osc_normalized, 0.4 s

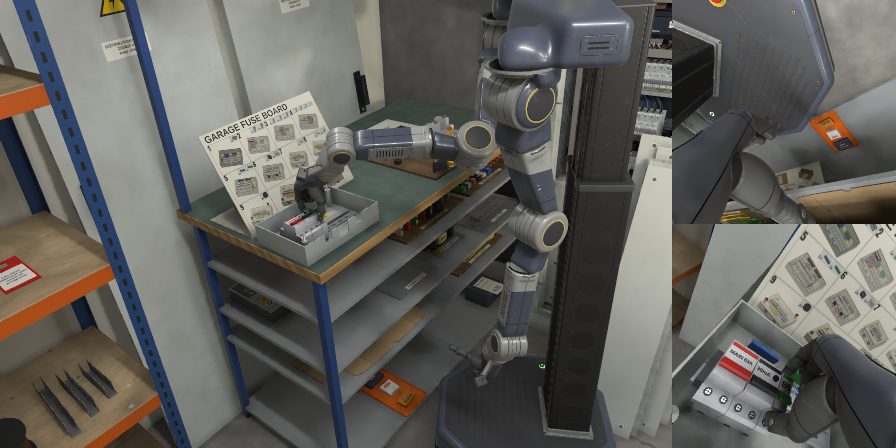R 558 34 934, 2 -2 -100, 85 -53 3, 26, tips 14 17 124, 15 71 125, 6 45 63, -10 43 56, -22 42 51. L 170 93 513, 73 -58 -37, 49 6 87, 96, tips 15 12 123, 21 -106 124, 4 -106 125, -13 -107 122, -28 -104 102. Base. Camera 162 1231 1616, 23 -84 -50, -97 -21 -10

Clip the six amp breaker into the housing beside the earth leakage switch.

[-0.012, 0.001, -0.111, 0.001, -0.004, 0.000, 0.78, 0.003, 0.006, -0.002, 0.000, 0.000, 0.000, 0.000, 0.000, 0.000, 0.000, 0.000, 0.000, 0.000, 0.000, 0.000, -0.004, -0.001, 0.002, 0.000, 0.000, 0.000, -1.00, 0.000, 0.000, 0.000, 0.000, 0.000, 0.000, 0.000, 0.000, 0.000, 0.000, 0.000, 0.000, 0.000, 0.000, 0.000, 0.000, 0.000, 0.000]
